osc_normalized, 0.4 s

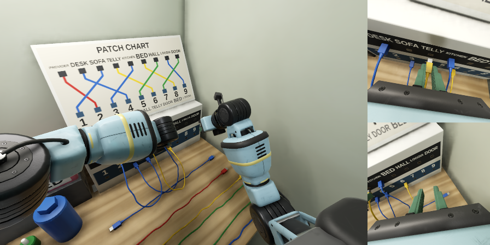R 591 -309 224, 68 1 -74, 1 -100 -1, 25. L 627 -74 176, 63 18 -75, 27 -96 -1, 15. Base. Head -22 34. Camera 142 -33 602, 77 -31 -56, -37 -93 0

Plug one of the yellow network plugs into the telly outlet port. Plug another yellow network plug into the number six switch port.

[0.000, 0.000, 0.000, 0.000, 0.000, 0.000, 0.55, 0.000, 0.000, 0.000, 0.000, 0.000, 0.000, 1.00, 0.000, 0.000, 0.000, 0.000, 0.000]
